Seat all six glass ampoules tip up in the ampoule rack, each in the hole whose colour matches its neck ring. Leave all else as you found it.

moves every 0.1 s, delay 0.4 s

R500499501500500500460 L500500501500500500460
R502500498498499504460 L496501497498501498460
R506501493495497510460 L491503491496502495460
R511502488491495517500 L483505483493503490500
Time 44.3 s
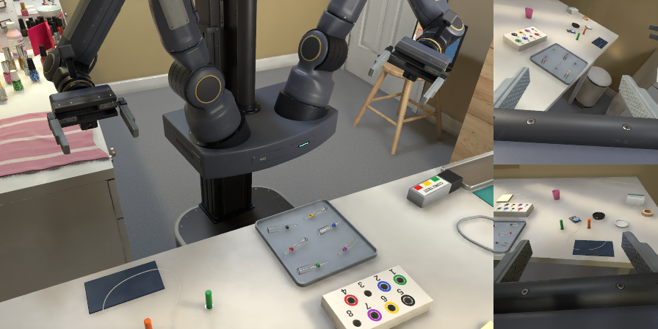C535 R438596404551523417415496447110e451520470 L579588446437525427422475558110e588523543

R513503485489492524460 L477507476489505485460
R515504482487489532460 L470510470485508478460
R516505480486486539460 L467513466482511471460
R517505481485483542466 L467514466481514466466
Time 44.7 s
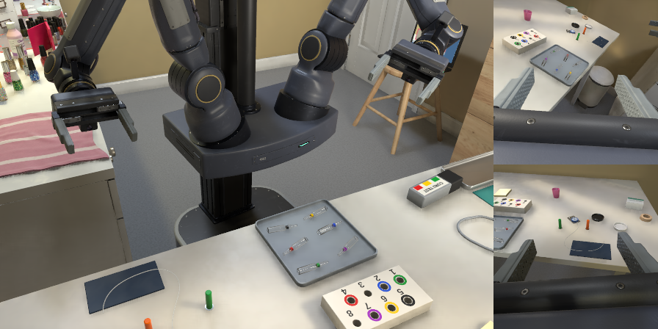C535 R440596402551524418418487445092e452520471 L577589444437526427423481560092e589523542

R517505482486480543500 L467514468480516463500
R516506484487477543500 L469514470479519462500
R514505485487475542500 L472514473480521462500
R514505485487472542500 L474514475480524461500
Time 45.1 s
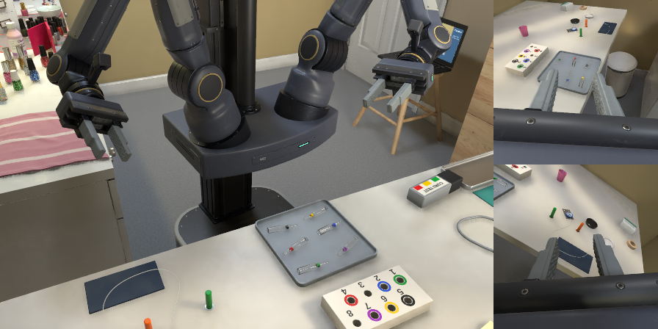C535 R447599393552535422452436440027e454519474 L563594429437533430435526571027e593525530

R513505486489471539500 L475513477480526461500
R513505487490469537500 L476513478481528462500
R513505487490466536500 L477513480482530463500
R513505487490463533500 L480513482483531465500
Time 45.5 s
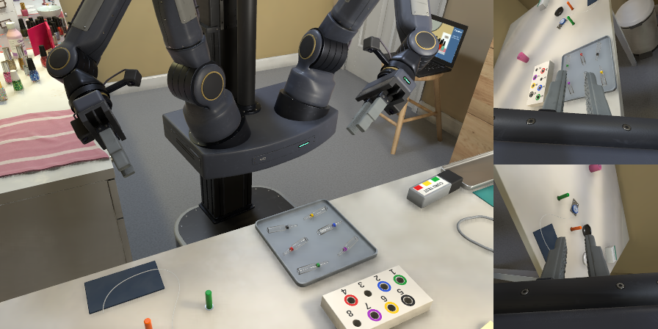C535 R453601386551553432519416449022e454519476 L551601417439547437484571569022e592527518

R513505488491461532500 L481513484484534467500
R513504488492460529500 L483513486486535469500
R513504488492459526500 L484513487486536471500
R513504487493458523500 L484513487487538473500
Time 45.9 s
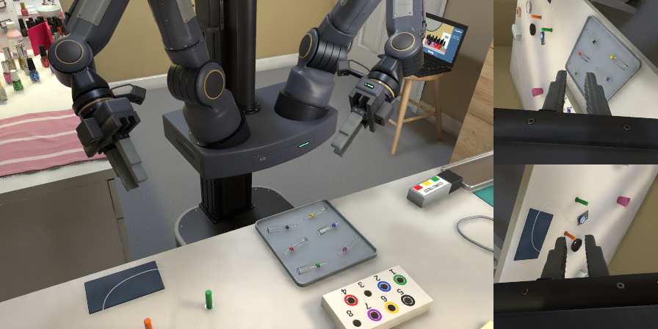C535 R459604380549570447575436485022e451520473 L541606409443564448549577541022e586529506

R514504487493457521500 L484513488488540474500
R515504486494455519500e483516467 L485513489488543476500
R516504485495453517500 L485514490489545478500
R516504483495453513500 L486515491490545481500
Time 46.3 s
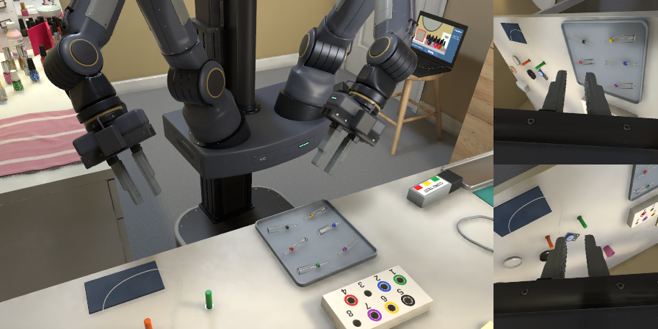C535 R464606374545583467586470540022e445523464 L534612402449577462585551491022e580532494

R519503481495452510500 L486516492491545482500e483523470
R520504479496457508500 L488517493492543486500e483524473
R519504479496465505500 L489516495493537489500e486522477
R516503483497477502500 L493514497495526494500
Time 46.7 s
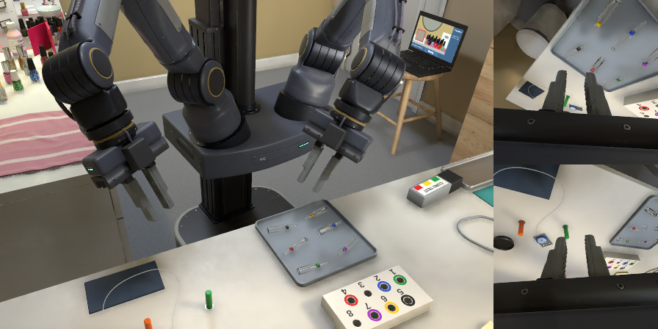C535 R469607368539591485555490583022e440528454 L529617398456587477577523440022e575538484

R513501487498486501500 L493510499496517496500
R509500492498493500500 L496507500498510498500
R504499497499497500500
R501499501
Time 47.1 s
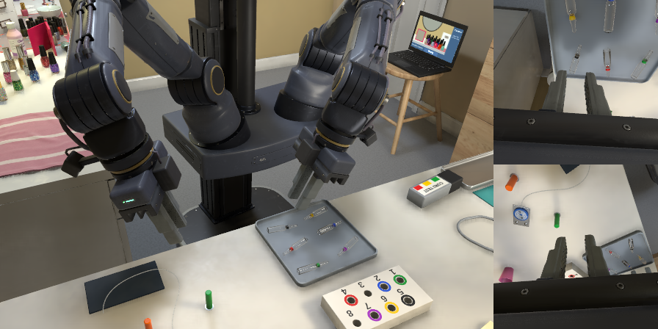C535 R477609360535594501502498600022e439539436 L524624395464593490534503406022e569547473

hold
hold
hold
hold
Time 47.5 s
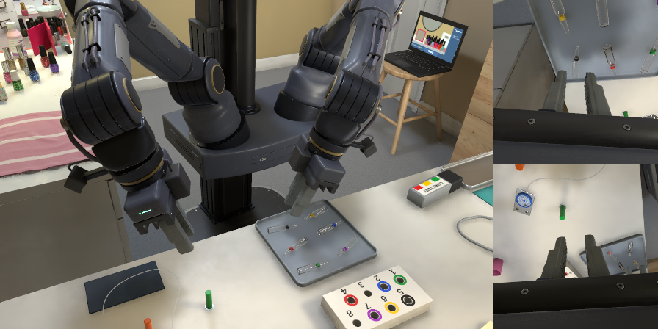C535 R480610356534594503491500600022e440543430 L523627394465593493521500402022e568550470

R500497502 L501499502
hold
R500498502
L500499502
hold
L499501501
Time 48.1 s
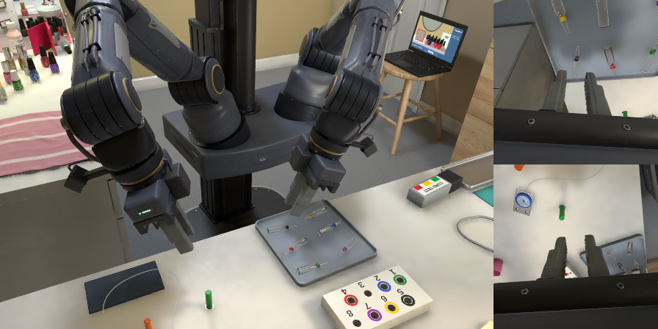C535 R480610357534594503492500600022e440543430 L523627395465593493522500402022e568550471

L497508500
L494516499499499500500
L492523499
L491524499
L493519500500499500500
L496511500
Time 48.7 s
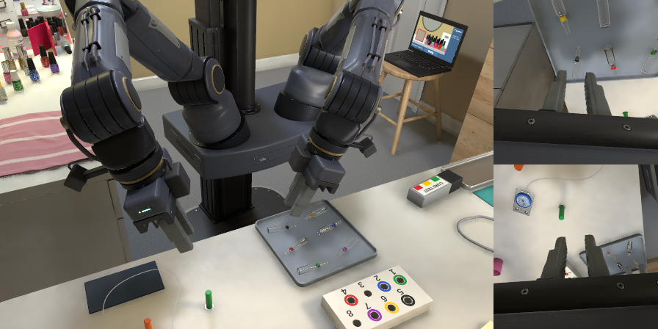C535 R480610357534594503492500600022e440543430 L522629394465593492522500402022e568551470

L499506501
L500502501
L500502501
hold
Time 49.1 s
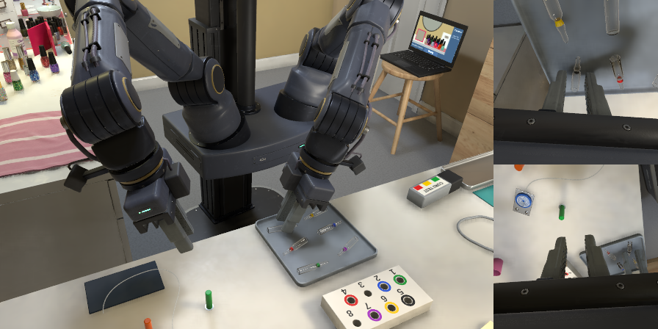C535 R480610357534594503492500600022e440543430 L519638394465593492524500403022e566555467

hold
L500500501
L501498501500500500495
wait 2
L500498501500500500495
L500499501500500500495
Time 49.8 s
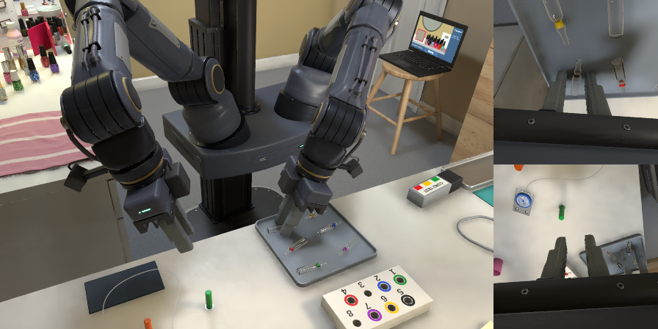C535 R480610357534594503492500600022e440543430 L519638394465593492524500403022e566555467

L500499501500500500495
L501499502499500500497
L501499502499500500497
hold
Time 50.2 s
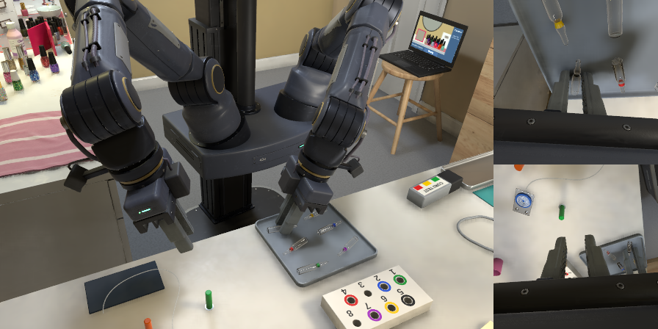C535 R480610357534594503492500600022e440543430 L519638394465593492524500403012e566555467

hold
L502490499500501501500
L506480495497503501500
L513473486485509502500
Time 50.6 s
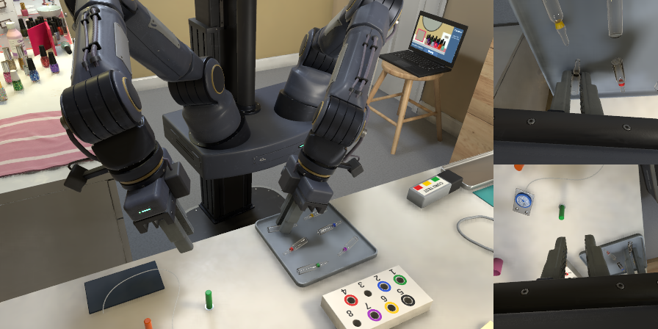C535 R480610357534594503492500600022e440543430 L519638394465593491524499403010e566554467

L519473479473517502500
L522476475467521500500
L522481476465521497500
L520486477465521493500
L522487477464520490500
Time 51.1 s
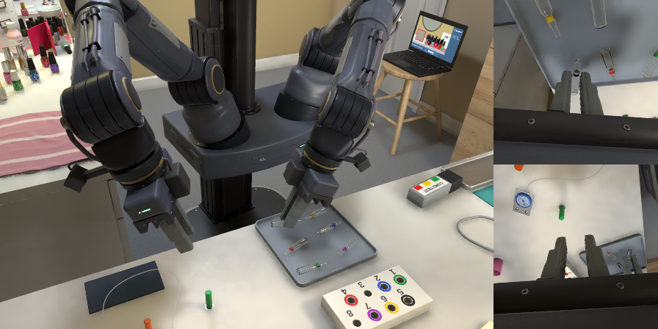C535 R480610357534594503492500600022e440543430 L522630390462591482515487402010e573551471

L522488477465519486500
L523490478466518482500
L523491477467517478500
L524493477469515475500
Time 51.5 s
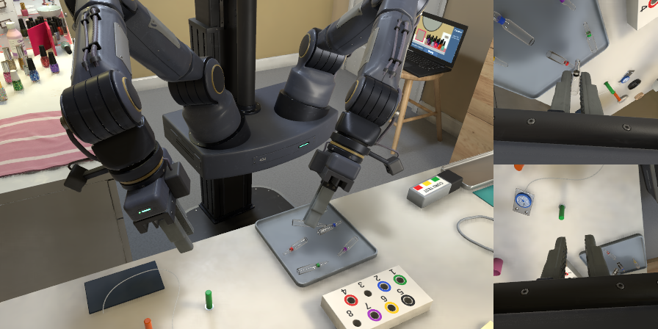C535 R480610357534594503492500600022e440543430 L531623379457577453484442420010e586551476

L524494478471513472500
L526495478472511468500
L526496478475509466500
L525498479478508465500
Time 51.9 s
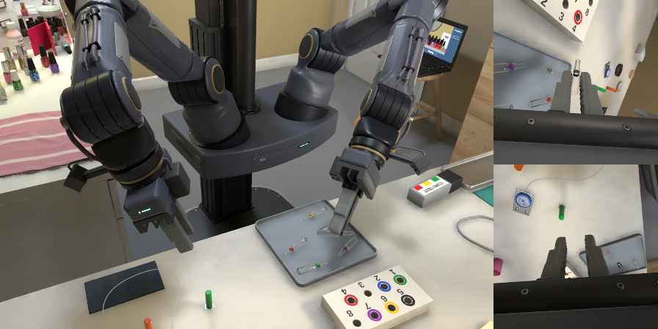C535 R480610357534594503492500600022e440543430 L539620371460562433454423456010e592554477

L527501478480506462500e446489486
L527503478483504463500e439496483
L526504479487502468500e447505482
L523509483492500476500e459513483
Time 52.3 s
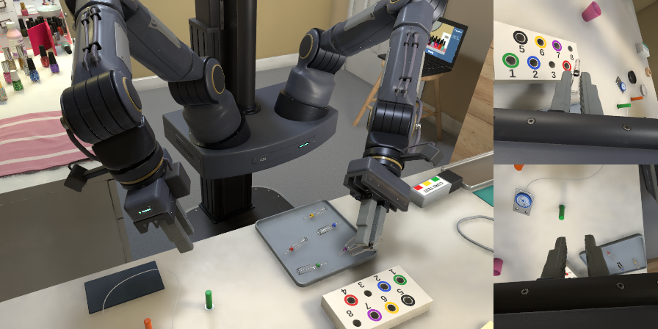C535 R480610357534594503492500600022e440543430 L549618361471548417419441494010e589553475

L516511489496499487500e474515487
L507511495e485513490
L503506499e494507495
hold
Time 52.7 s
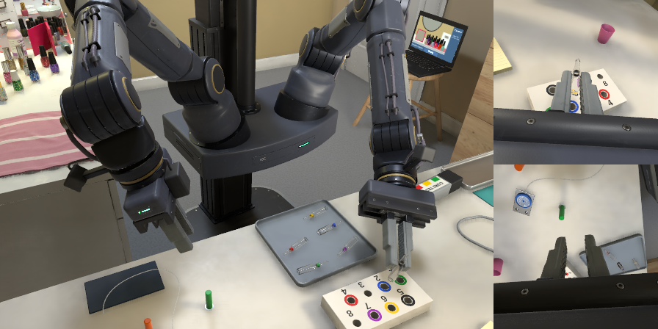C535 R480610357534594503492500600022e440543430 L561620351487537408401492511010e565553468

hold
hold
L501501501
L501503502
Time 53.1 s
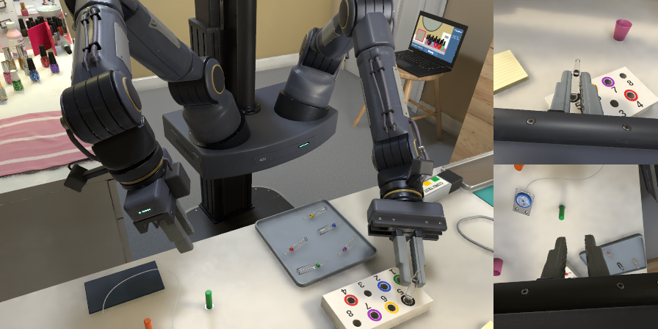C535 R480609357534594503492500600022e440543430 L564624349490536407401500510010e562556466

L501504502
L500504502
L500505501
L500505501
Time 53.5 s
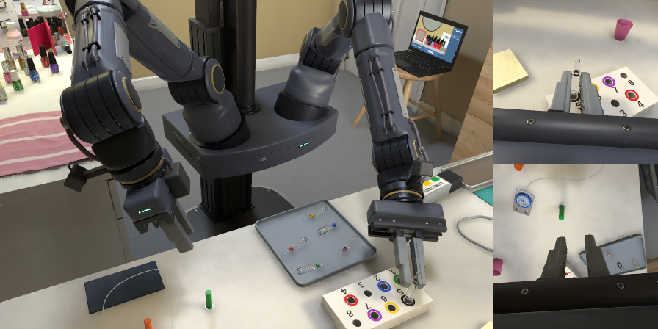C535 R480610357534594503492500600022e440543430 L564625349491536407400500510010e561556466

L500504501
L500504502
L500504502
L500504501
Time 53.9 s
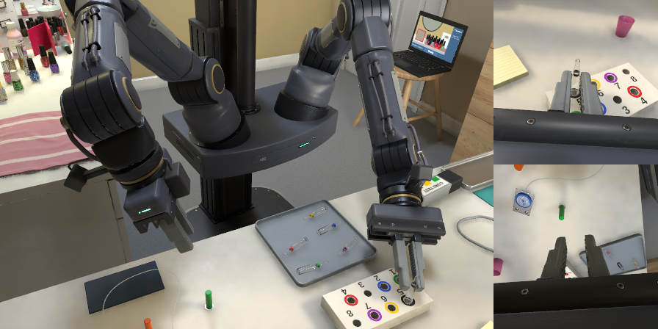C535 R480610357534594503492500600022e440543430 L564627349491536407400500510010e561558465

L500504501
L501505501
L500504501
hold
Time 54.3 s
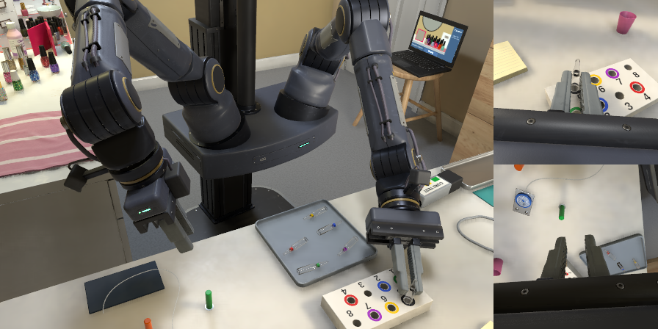C535 R480610357534594503492500600022e440543430 L564629349491536407400500510010e560558464

hold
L500499502499500500508
hold
hold
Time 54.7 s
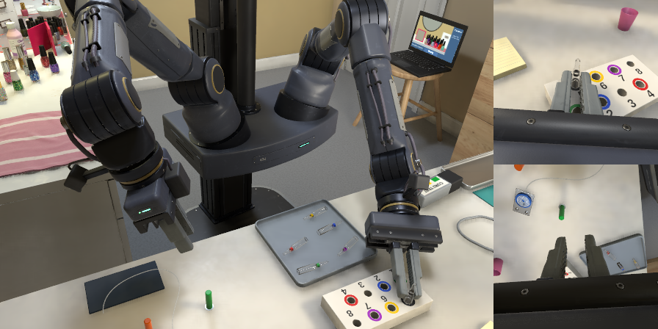C535 R480610357534594503492500600022e440543430 L564631349491536407400500510010e560560463

hold
hold
hold
L502492511501500501500
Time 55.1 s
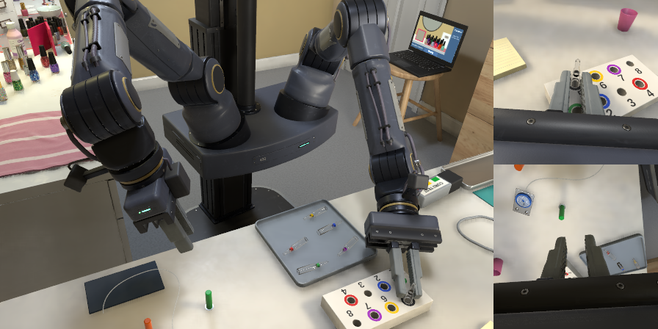C535 R480610357534594503492500600022e440543430 L564631349491536407400500510018e559560463

L505485521502498505500
L507484526508493518500
L508489526515487531504
L509490524518482538500
L509491523519480539500
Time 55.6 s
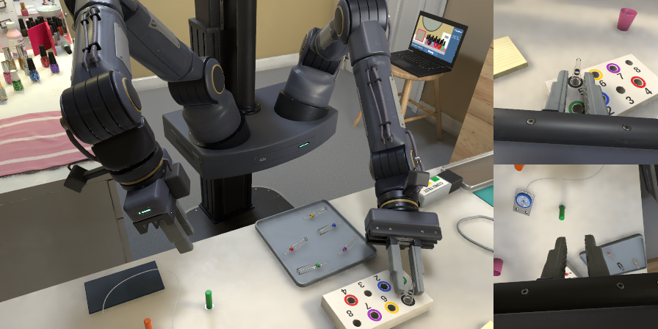C535 R480610357534594503492500600022e440543430 L565628353491537407400497509018e560555466

L509493523519478538500
R502499503 L511493523519477536500
R508499508 L509494524519476534500
R516500515 L511494525519474533500e509491514
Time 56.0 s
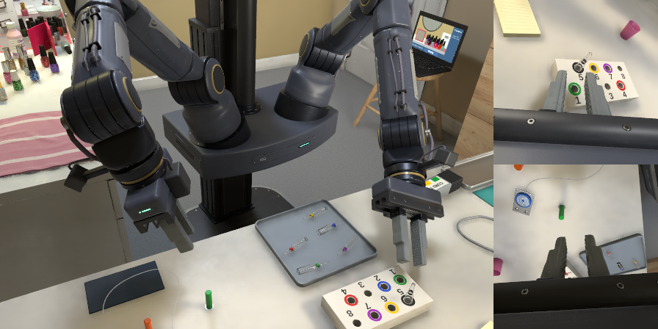C535 R480610357534594503492500600022e440543430 L567625361490550414410458486022e574548473

R529501526499498500500 L513494528520471532500e501487514
R539502535499497500500 L513493530520470531500
R545503539500495501500 L516493533520469528500
R545504538500493501500 L518493535520468526500
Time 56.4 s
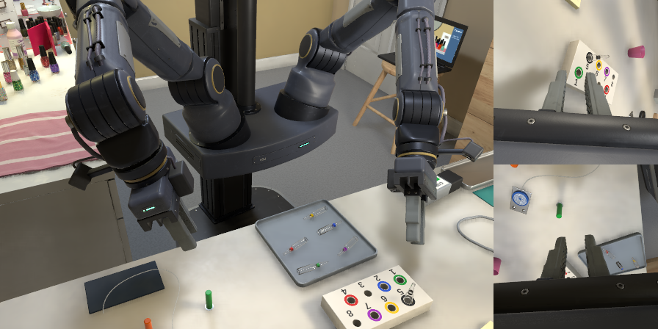C535 R483610359534594503492500600022e441541432 L572623372488568428458430442022e589545483

R544506538500490500500 L519492539520467524500
R542507538500488500500 L522492542520467522500
R544510539500486500500 L526490548519467520500
R543512538500484500500 L528490552518469517500
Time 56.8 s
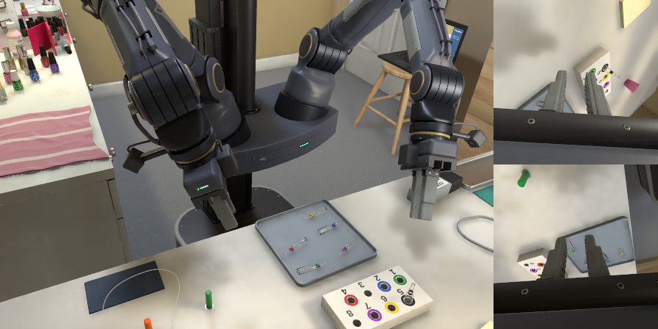C535 R500612374533594505485500599022e444535437 L578620385486581443517445418022e589539490

R541516537500482500500 L531489556516472513500
R540520536500482500500 L534488561515475511500
R531522528500485499500e512513479 L536489563511481508500
R523523521500488499500e510514480 L537489563509486505500
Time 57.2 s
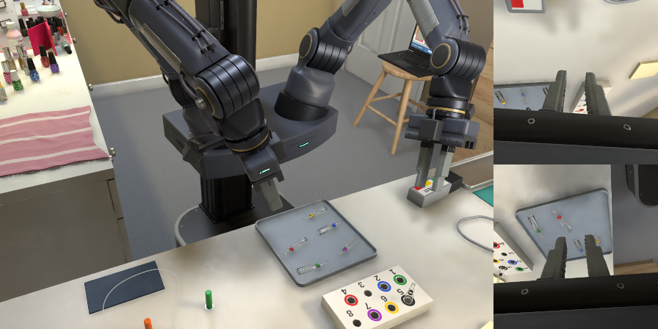C535 R515615387531594510470500595022e447534437 L586617400484589456561474425022e588534496

R514519512500493499500 L531491553505492502500
R508513507 L522493537
R503506503500499500500 L513497520501500500500
L505499508
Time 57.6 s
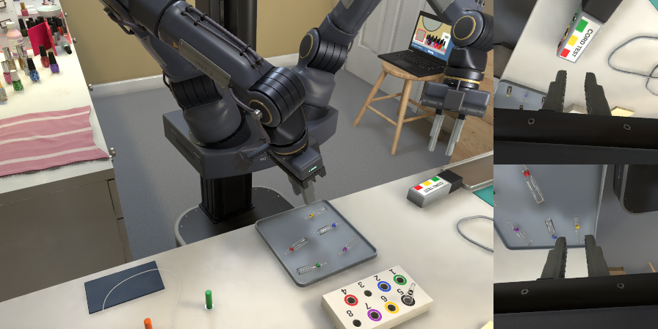C535 R531625400528594518447500585022e453539428 L602611428483593468586499448022e590526516

hold
hold
hold
hold
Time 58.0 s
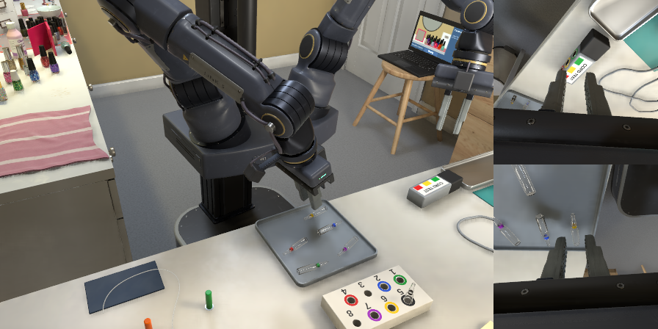C535 R533629402528594519444500583022e455541426 L608610438482594470587501451022e590525523

R499500500
L499499500
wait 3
R502506502
R505513504
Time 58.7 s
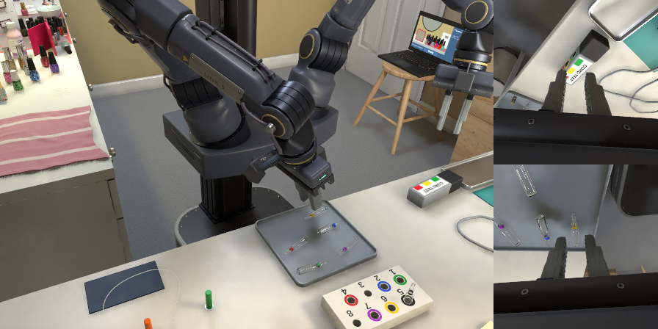C535 R533629402528594519444500583022e455541426 L608610438483594470587500451022e590525522

R507518505
R506519505
R504516504
R503510503
R501505502
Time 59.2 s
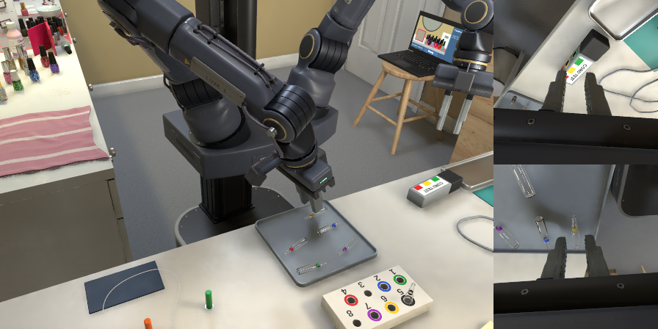C535 R534632403528594519444500583022e456542424 L608610438483594470587500450022e590525522

R500503501
hold
hold
R499500501
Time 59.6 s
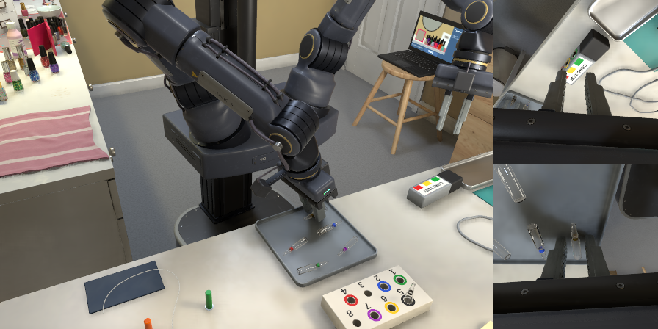C535 R536638404528594519444500583022e458544422 L608610438483594470587500450022e590525522

R499499501500500500495
hold
R499499500
R499499500
hold
R499499501500500500495
hold
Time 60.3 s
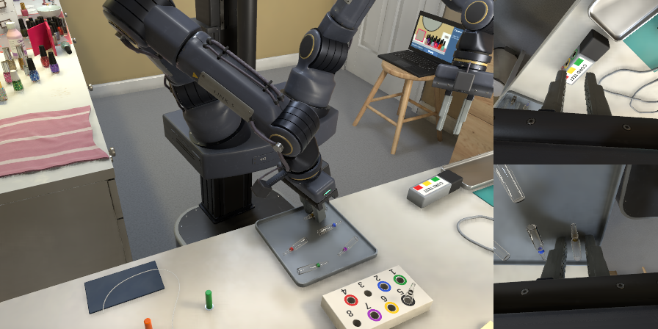C535 R536638404528594519444500583022e458544422 L608610438483594470587500450022e590525522

R500499501500500500497
hold
R500499501500500500497
hold
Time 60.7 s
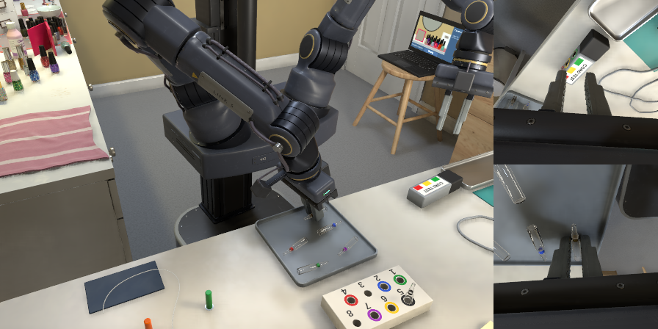C535 R536638404528594519444500583012e458544422 L608610438483594470587500450022e590525523

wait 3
R501491498499499500500
R502481493497498500500
R507473479487494501500
R512472467475489503500
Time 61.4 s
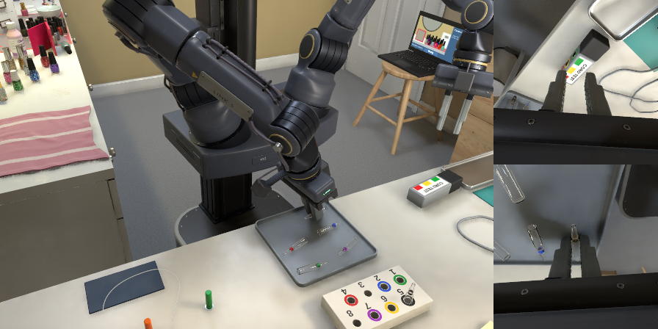C535 R536638404528594519444500583010e458544422 L608610438483594470587500450022e590525523

R515475460467484506500 L500500501
R514481459465483508500
R514485458464483510500
R513488459464484512500
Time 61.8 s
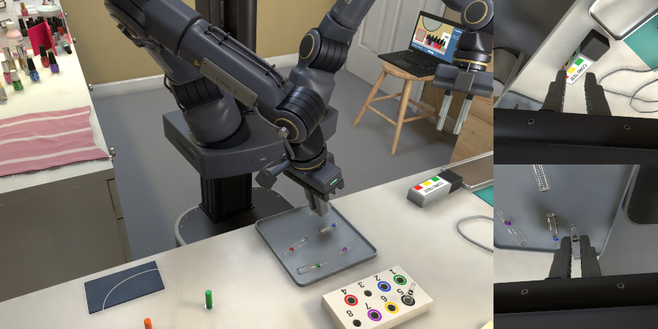C535 R539629396525597504437513577010e460540425 L608610438483594470587500450022e590525523

R513490460464484515500e530499501
R513491460465485517500
R514492460465486518500
R514493460465487520500
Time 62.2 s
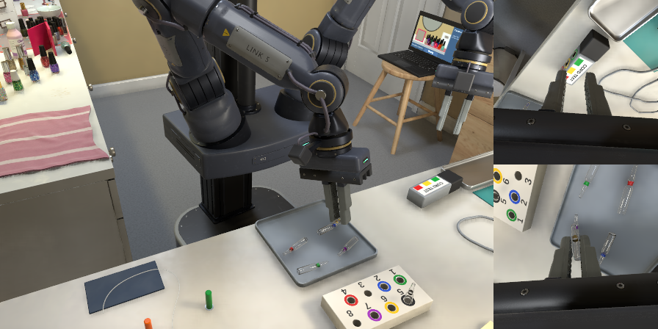C535 R544623379516591462419534548010e469536429 L608610438483594470587500450022e590525522

R515495459465489522500
R515498460467492522500
R514504465474494518500
R511509473482496513500
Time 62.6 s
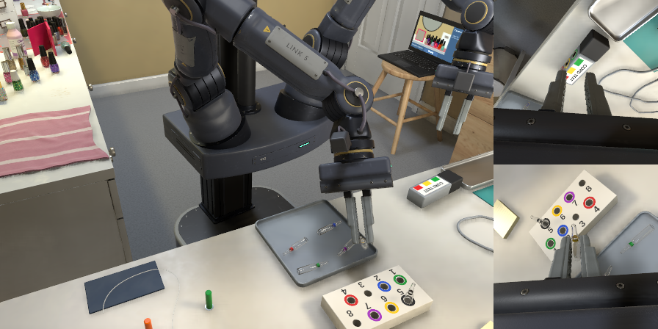C535 R550620362507567426404526514010e483538428 L608610438483594470587500450022e590525523

R507512483490498508500e520523489
R503512492
R500508497
hold
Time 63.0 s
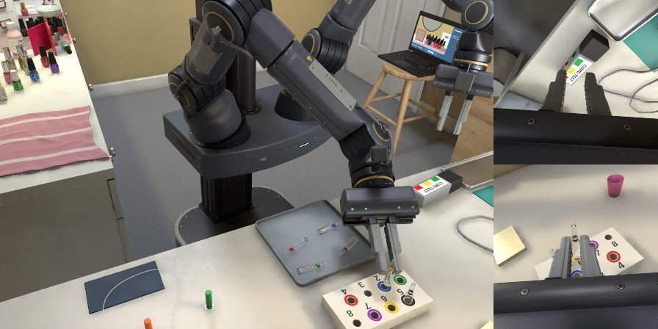C535 R556621348501537407400503500010e500547424 L608610438483594470587500450022e590525523

R499500501
hold
hold
hold
